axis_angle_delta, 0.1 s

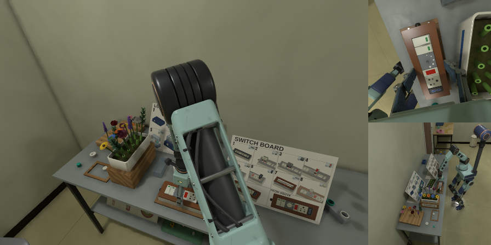R 433 66 836, 0 1 -100, 90 -44 0, 85. Base. Camera 8 123 1536, 81 -11 -57, -14 -99 0

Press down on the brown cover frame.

position: 0.0 0.0 0.0; rotation: -0.94 0.33 0.05 0.1; gripper: 7.5
